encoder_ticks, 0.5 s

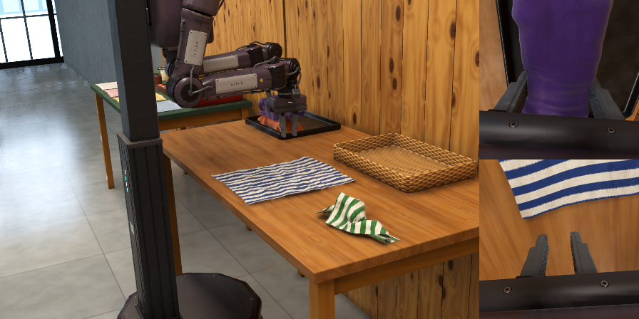R joints -20 -3 -1 115 -32 -96 -53, 343 -172 95, -1 0 -100, -100 9 1, 27. L joints 2 1 -7 96 10 -90 -93, 496 195 104, 14 1 -99, 99 0 14, 66. Torso joints 879. Base. Camera -471 -1785 588, 35 89 -30, 92 -38 -6
1823,2014,2032,3360,1687,951,1447,27,2074,2057,1974,3144,2158,1021,989,66,879,0,0,2048

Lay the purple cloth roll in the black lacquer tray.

1824,2015,2030,3358,1687,951,1448,27,2075,2057,1976,3144,2157,1020,988,64,879,-1,1,2049
